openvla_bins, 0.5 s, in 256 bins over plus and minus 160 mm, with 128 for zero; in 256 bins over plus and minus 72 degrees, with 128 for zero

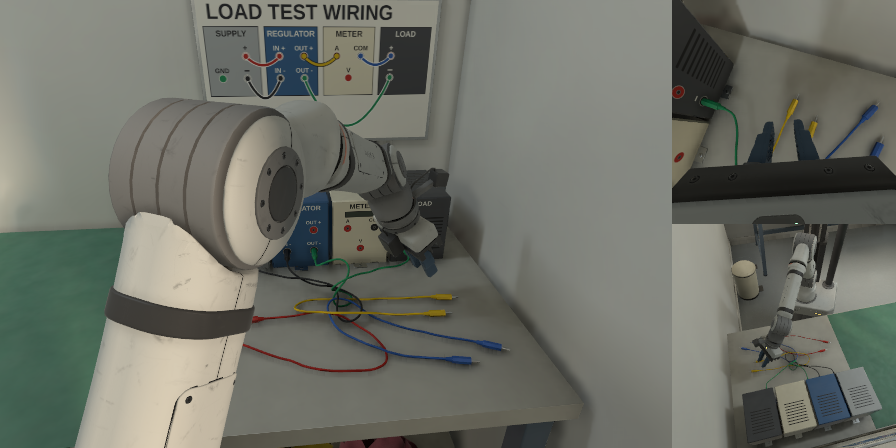R 157 72 745, 43 66 61, 49 40 -78, 25. Base. Camera 480, 1 -89 -45

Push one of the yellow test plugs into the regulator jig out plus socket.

132 159 110 128 161 145 57 128 128 128
